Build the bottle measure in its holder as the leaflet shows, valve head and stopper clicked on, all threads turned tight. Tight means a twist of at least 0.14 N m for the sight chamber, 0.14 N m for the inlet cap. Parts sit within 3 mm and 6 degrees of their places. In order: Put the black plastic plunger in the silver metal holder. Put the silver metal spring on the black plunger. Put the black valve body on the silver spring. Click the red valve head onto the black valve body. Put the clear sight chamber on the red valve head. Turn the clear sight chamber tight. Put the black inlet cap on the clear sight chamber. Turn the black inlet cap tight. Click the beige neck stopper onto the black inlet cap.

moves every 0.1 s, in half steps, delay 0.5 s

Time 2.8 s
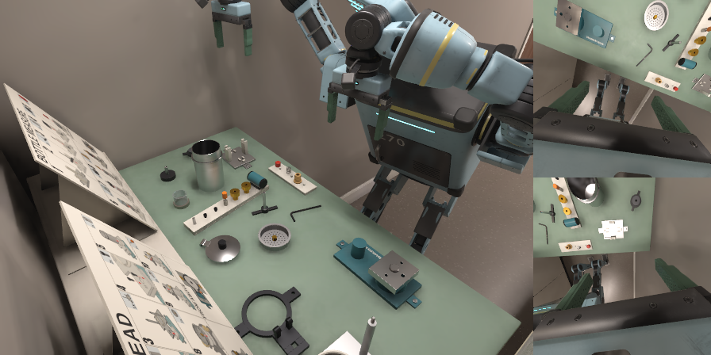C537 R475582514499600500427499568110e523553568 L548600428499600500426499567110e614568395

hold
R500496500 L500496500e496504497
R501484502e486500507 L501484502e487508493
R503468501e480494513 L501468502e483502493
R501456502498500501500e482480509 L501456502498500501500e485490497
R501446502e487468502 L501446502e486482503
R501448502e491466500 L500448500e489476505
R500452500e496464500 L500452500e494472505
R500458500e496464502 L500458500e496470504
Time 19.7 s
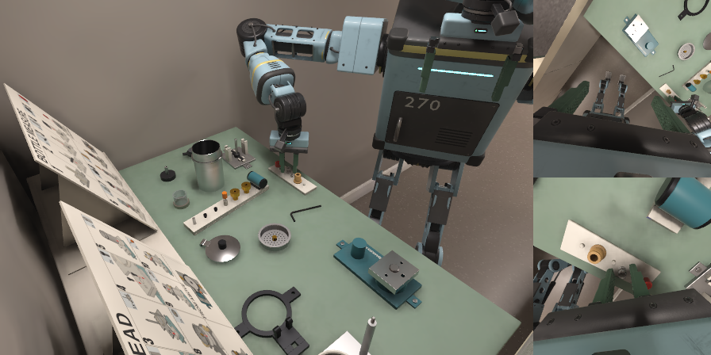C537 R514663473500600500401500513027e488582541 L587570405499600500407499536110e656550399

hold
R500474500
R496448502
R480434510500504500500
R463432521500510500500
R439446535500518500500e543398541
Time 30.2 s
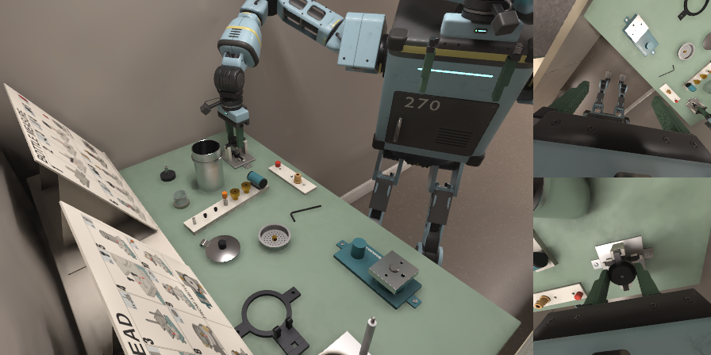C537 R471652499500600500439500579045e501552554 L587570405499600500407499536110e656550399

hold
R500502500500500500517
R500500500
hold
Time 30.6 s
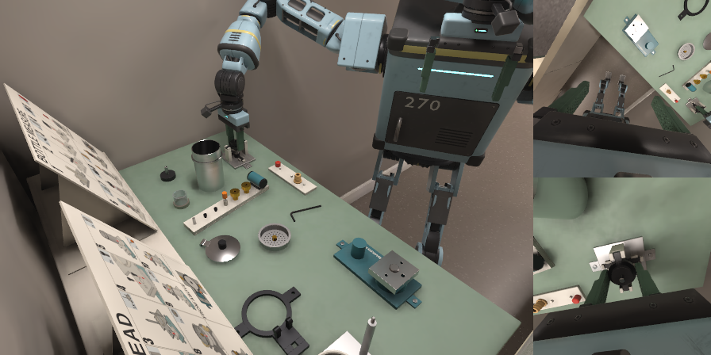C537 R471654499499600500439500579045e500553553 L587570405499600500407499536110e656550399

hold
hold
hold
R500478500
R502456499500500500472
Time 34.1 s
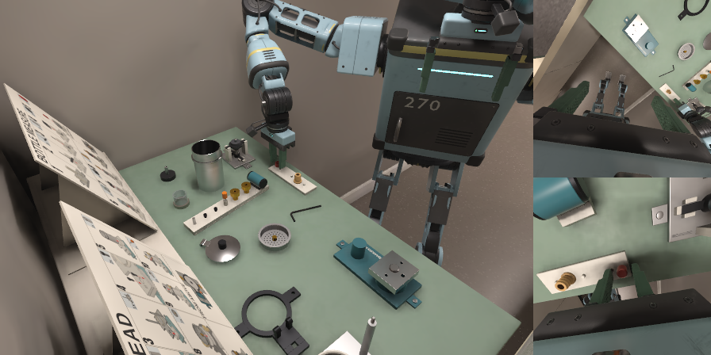C537 R505663483500600500439500579034e492562544 L587570405499600500407499536110e656550399

hold
hold
R500474500
R496448502
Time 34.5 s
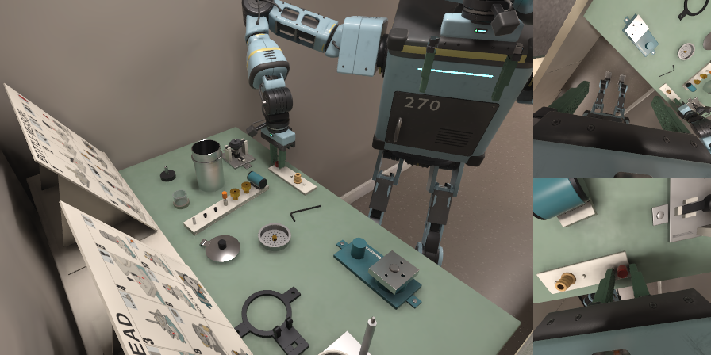C537 R505663483499600499439500579020e492561544 L587570405499600500407499536110e656550399

R480432510e534446523
R460432518
R434442529
R416460538
R411472541502500499500
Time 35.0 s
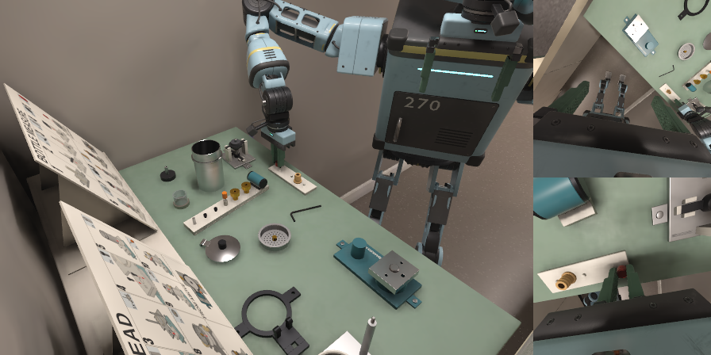C537 R505661483500600499439500579017e493560544 L587570405499600500407499536110e656550399

R410480539
R422486535
R438488529
R456492520
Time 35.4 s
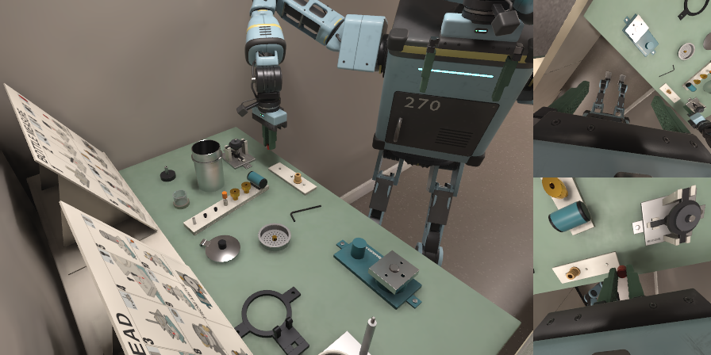C537 R497646487499600499439500579017e502547550 L587570405499600500407499536110e656550399

R472496512
R487498505
R496498502
hold
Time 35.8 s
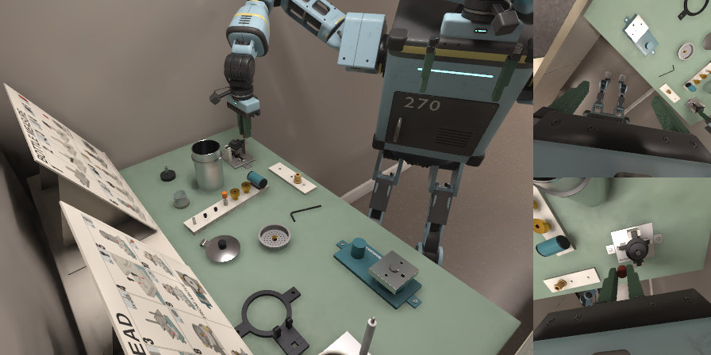C537 R478641496500600499439500579017e505545555 L587570405499600500407499536110e656550399

R500500500
R500504500
R500516500
R500530500
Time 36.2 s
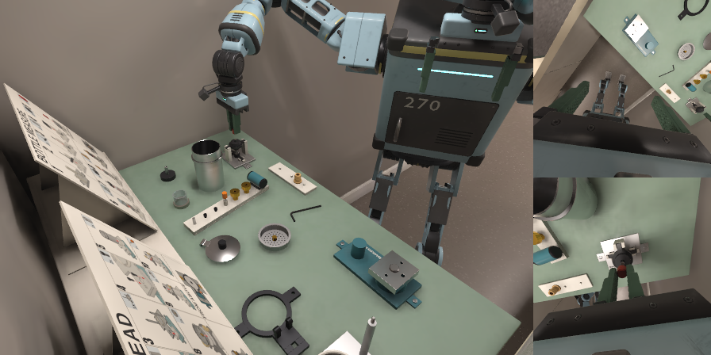C537 R471640499500600500439500579017e505546556 L587570405499600500407499536110e656550399

R500530500
R501518502
R500510500
R502508499
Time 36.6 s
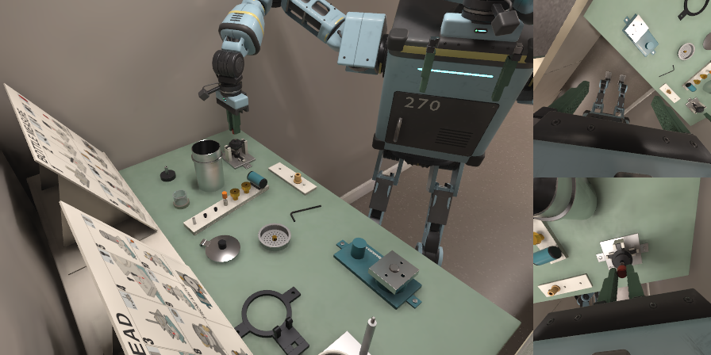C537 R471641499499600500439500579017e505546556 L587570405499600500407499536110e656550399

R500512500
R500516500
R502518499
R502520499
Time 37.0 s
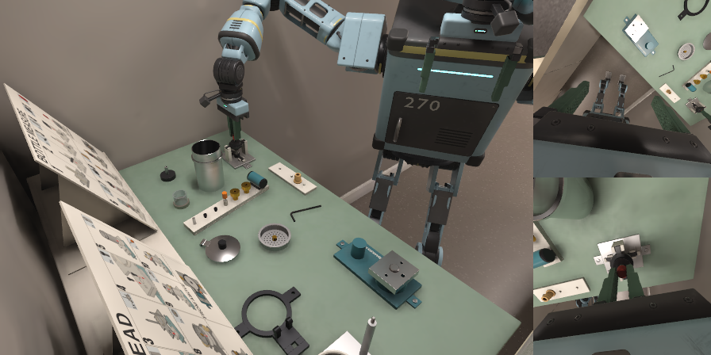C537 R471646499499600500439500579017e503548554 L587570405499600500407499536110e656550399

R503520501
hold
R502506499
R502502499
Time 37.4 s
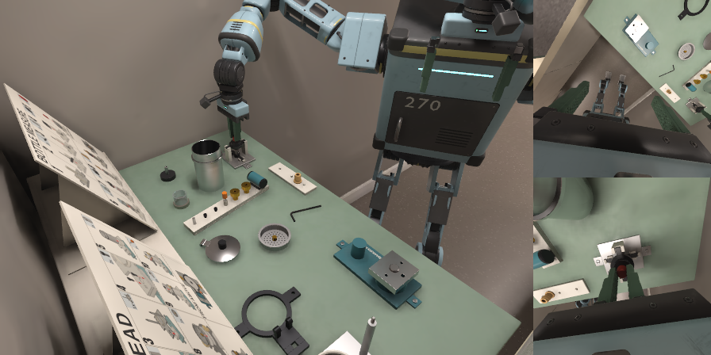C537 R471647499499600500439500579017e503549554 L587570405499600500407499536110e656550399

hold
hold
R500500500
hold
R500500500500500500517
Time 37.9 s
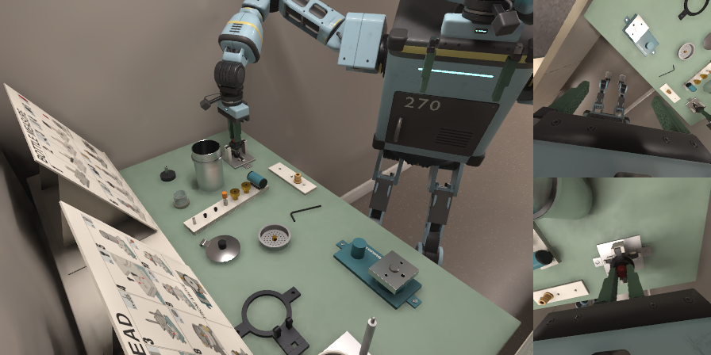C537 R471648499499600500439500579017e502549554 L587570405499600500407499536110e656550399

hold
hold
hold
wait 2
R500476500
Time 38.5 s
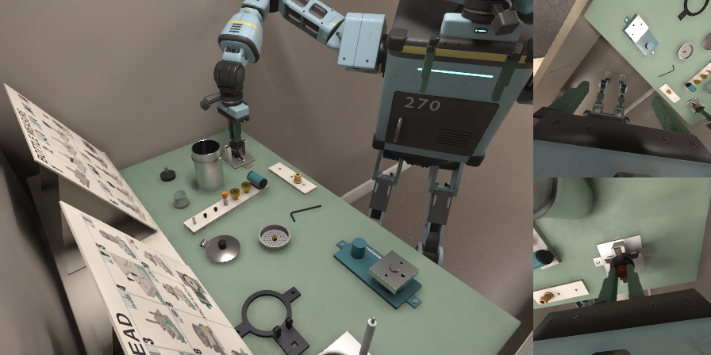C537 R471648499499600500439500579018e503549554 L587570405499600500407499536110e656550399

R495452498500500500526
R475440486500502500500
R452440471500506500500
R434450455499510498500
R425460446499514498500
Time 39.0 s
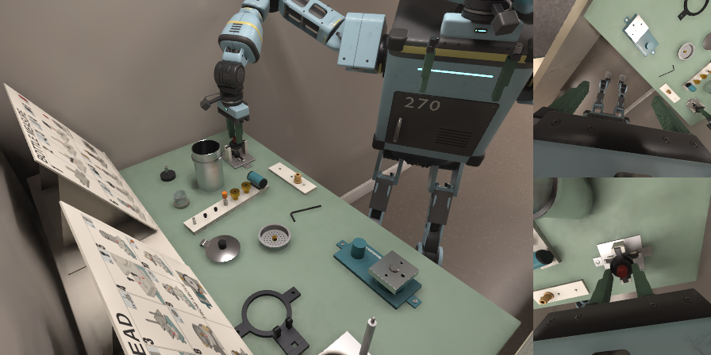C537 R471648499499600500439500579034e503549554 L587570405499600500407499536110e656550399

R426468439500516500500
R433474433501518502500
R447482440501516502500
R461488450500514500500e471534452
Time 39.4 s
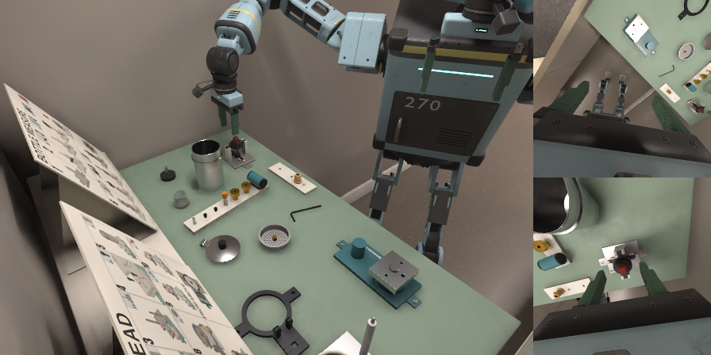C537 R466636496499600500441500580060e504548554 L587570405499600500407499536110e656550399

R468490455500512500500e482512451
R470492455499510503500
R474498448499510503500
R475504443498512501500e496474426
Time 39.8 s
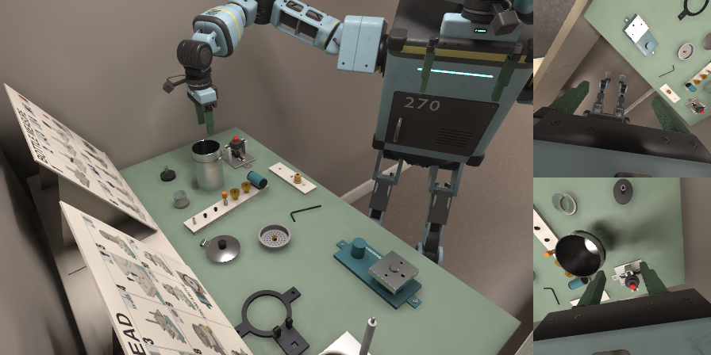C537 R450628482500600499450500587060e494558544 L587570405499600500407499536110e656550399

R476510440500514500500
R477524433501516502500
R480544425499518503500
R484560429498518501500
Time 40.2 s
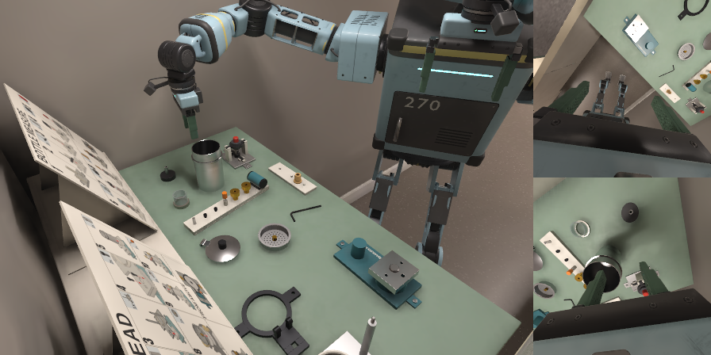C537 R442626472500600500459500591060e489562533 L587570405499600500407499536110e656550399

R490568440498518501500
R493564456499516503500
R496554471501514502500
R497540481500510500500
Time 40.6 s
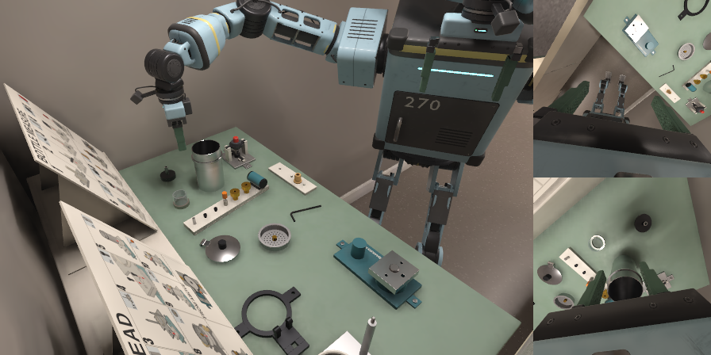C537 R438628458500600500469500595060e488558515 L587570405499600500407499536110e656550399

R499530489498506501500
R499516494
hold
hold
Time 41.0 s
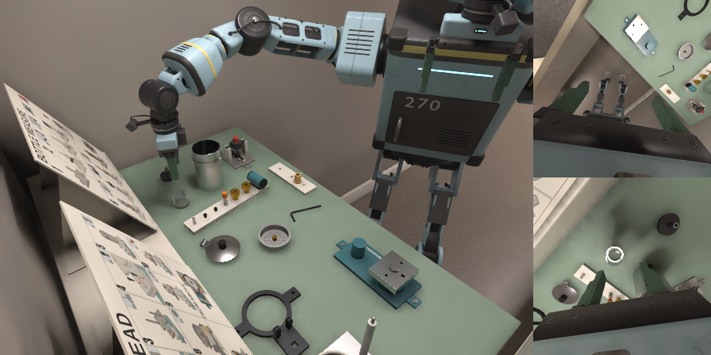C537 R435642444500600500481500598060e488566497 L587570405499600500407499536110e656550399

hold
R504514498500492500500
R506526495500486500500
R504532496500490500500
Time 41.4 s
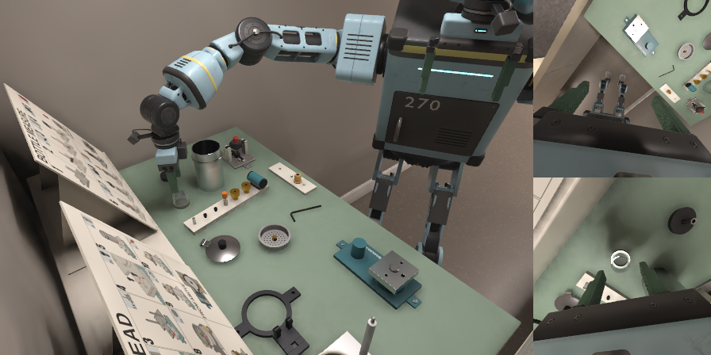C537 R435649441499600499487501599060e488570493 L587570405499600500407499536110e656550399

R502532499500494500500
R500536500
R500540500
R500532500
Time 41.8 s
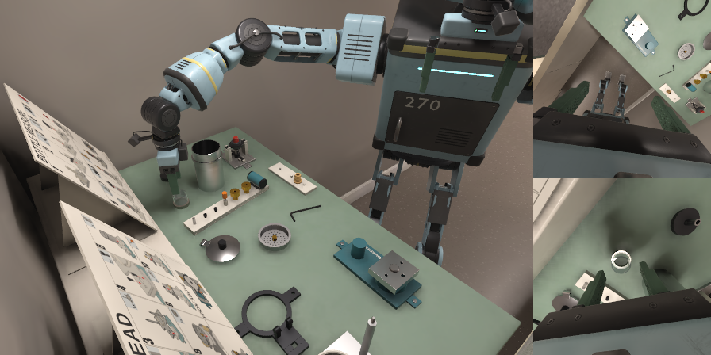C537 R436651441499600499483501599060e488570493 L587570405499600500407499536110e656550399

R500520500
R500512500
R500508500
hold
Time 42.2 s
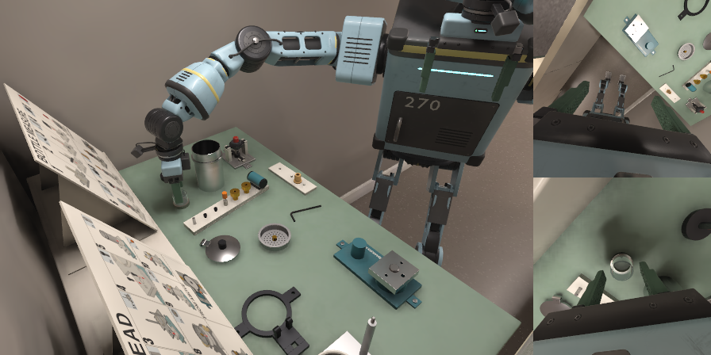C537 R436659441499600499479501598060e488574491 L587570405499600500407499536110e656550399

hold
R500500500500500500470
hold
hold
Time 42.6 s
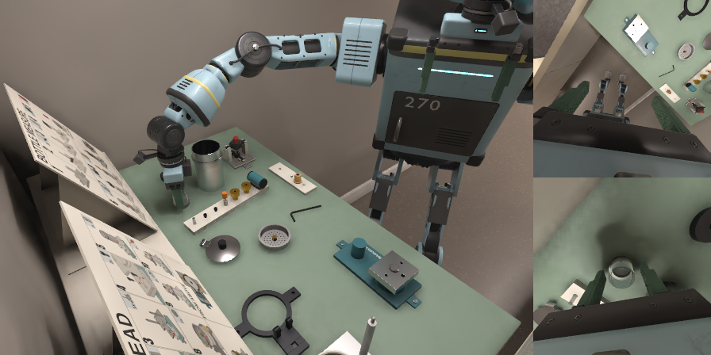C537 R436663441499600499479501598060e488578490 L587570405499600500407499536110e656550399

hold
hold
hold
hold
hold
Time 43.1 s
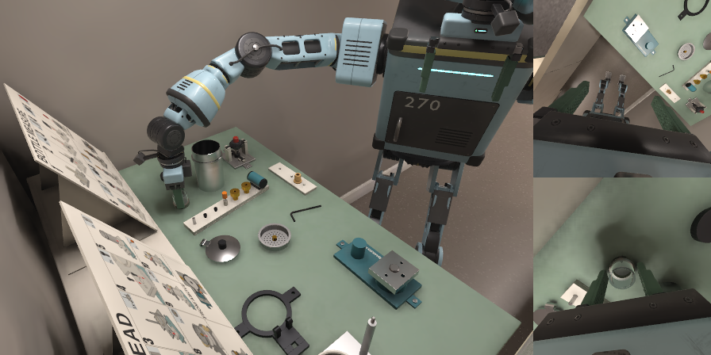C537 R436663440499600499479501598044e488578490 L587570405499600500407499536110e656550399

R500476500
R499450503
R498430510500498500500
R496422522502494499500
R490424546502486499500e498456548 Le500500500
R484432566500476500500e494462568
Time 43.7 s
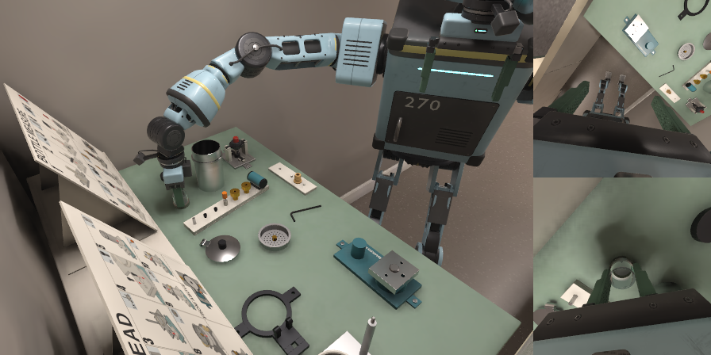C537 R436663441499600499479501598039e488578490 L587570405499600500407499536110e656550399

R484440580499464498500e493474580
R491444583501454497500
R500448583502450499500
R506452582502448499500
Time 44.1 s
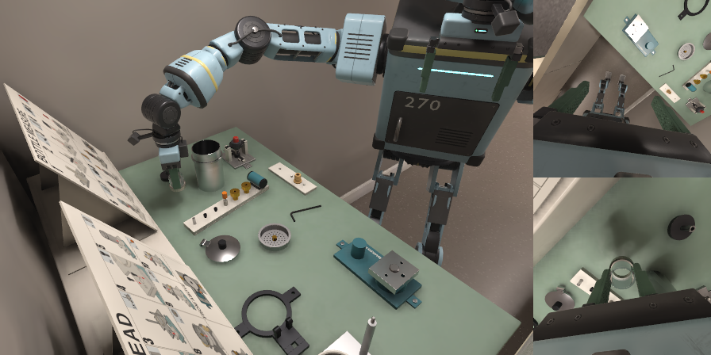C537 R435647444499600499475500597039e488570495 L587570405499600500407499536110e656550399

R511472562502460499500
R512486541502474499500e500526554
R513494529502480499500
R512494528502482499500
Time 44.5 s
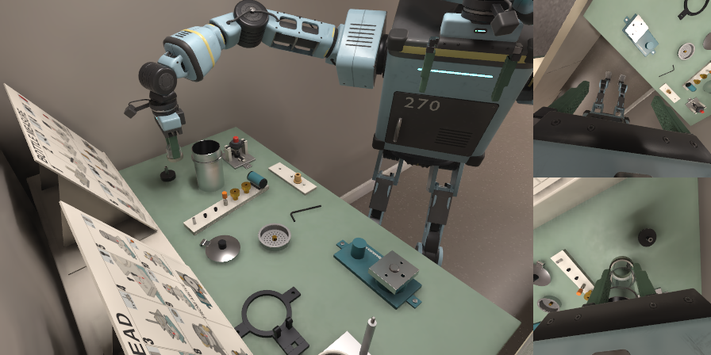C537 R432634462499600499448501586039e487563512 L587570405499600500407499536110e656550399

R512494528500482500500
R514492527500482500500e505530536
R516496523500482500500e506512529
R517500520500482500500e510496529
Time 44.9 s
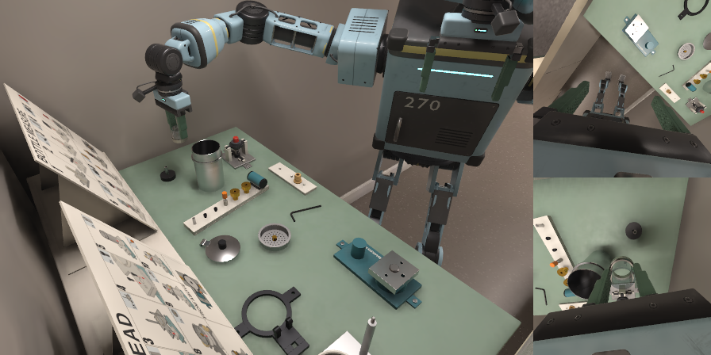C537 R434627474499600499427500569039e487567530 L587570405499600500407499536110e656550399

R519502520500484500500e510482524
R522504520502484499500e515462521
R520502521500484500500e517456520
R520502521500484500500e516460519
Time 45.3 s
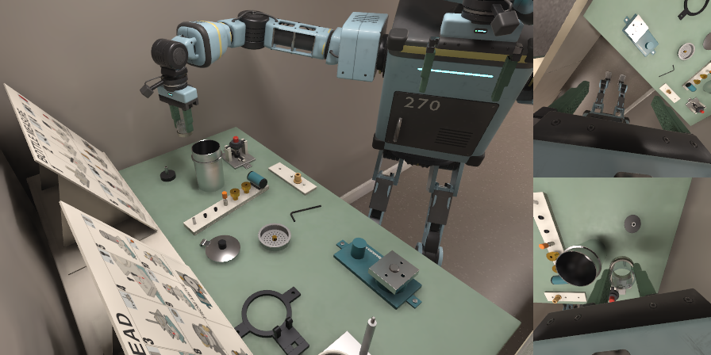C537 R437626480499600499419500558039e488574538 L587570405499600500407499536110e656550399

R520502521499484498500e517462516
R537510528500474500500e524456526
R565522539500456500500
R579526541500448500500
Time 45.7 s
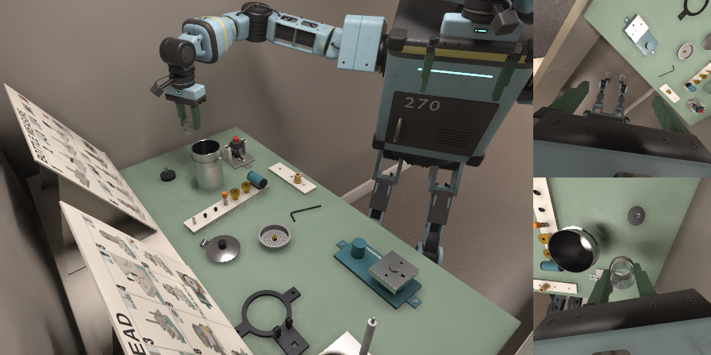C537 R441627485499600500412499547039e490569544 L587570405499600500407499536110e656550399

R583532534499446498500
R573530524499450498500
R562526516501458497500
R548520511502470499500
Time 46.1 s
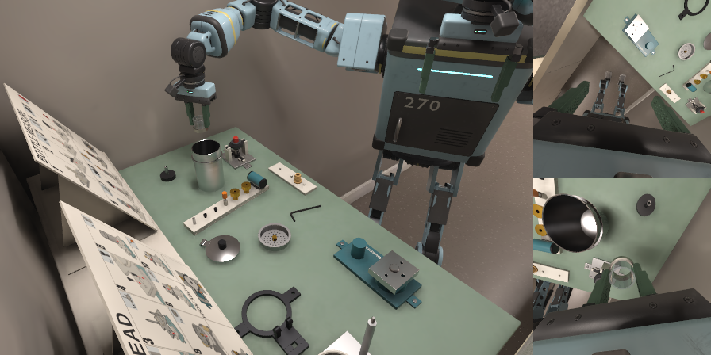C537 R448629491499600500405499530039e495560549 L587570405499600500407499536110e656551399

R530512507500482500500
R517506503500490500500
hold
hold
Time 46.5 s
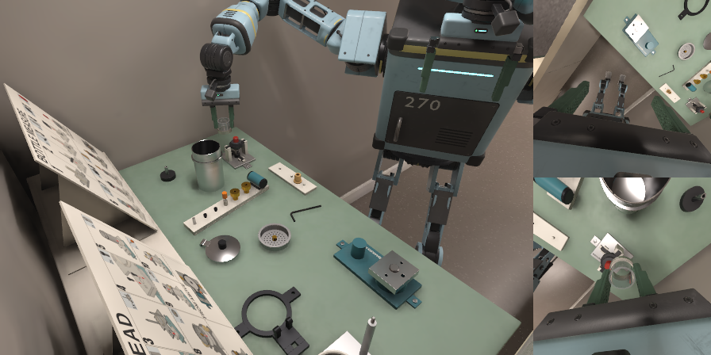C537 R465636497499600499400499491039e503553558 L587570405499600500407499536110e656550399

R500500500
hold
R500506500
R500526500
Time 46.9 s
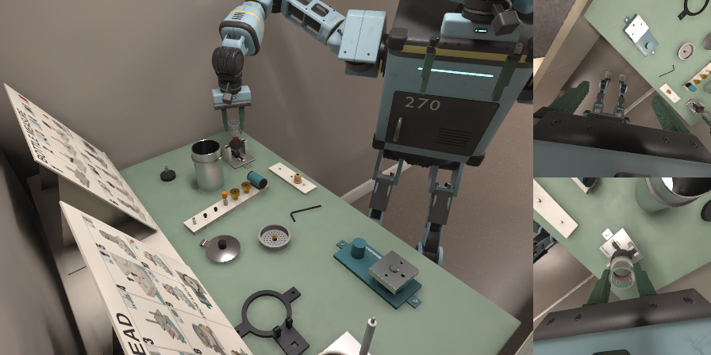C537 R471638499499600500402499479039e505551560 L587570405499600500407499536110e656550399

R501544502
R501536502
R500522500
R500512500
R500506500
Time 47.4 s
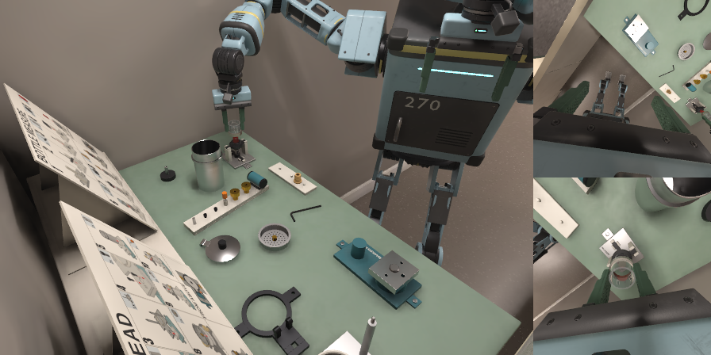C537 R471639499499600500402499479039e505551560 L587570405499600500407499536110e656550399

hold
hold
R500504500500532500500
R500504500500566500500
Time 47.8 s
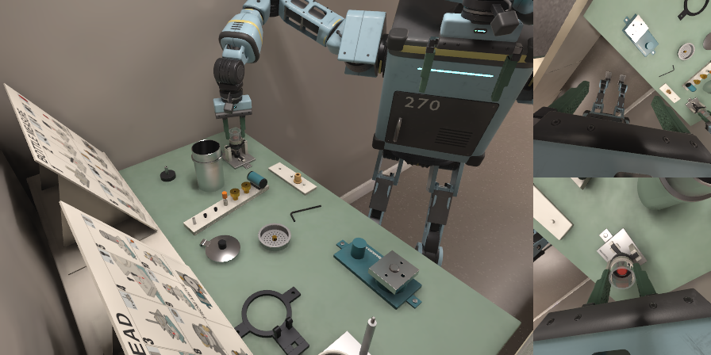C537 R471646499499600500402499479039e503554558 L587570405499600500407499536110e656550399

R500504500500588500500
R498504501499600498500
R499504503499606498500
R501504502502608499500
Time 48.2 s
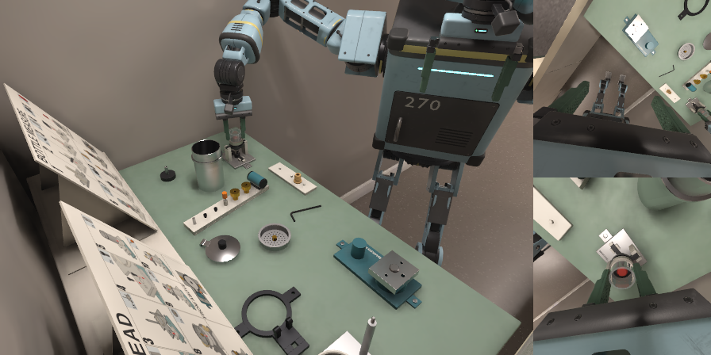C537 R471646499499600499402499482039e503554558 L587570405499600500407499536110e656550399

R501504502502608499500
R501504502502606499500
R499504503501606497500
R499504503500606500500
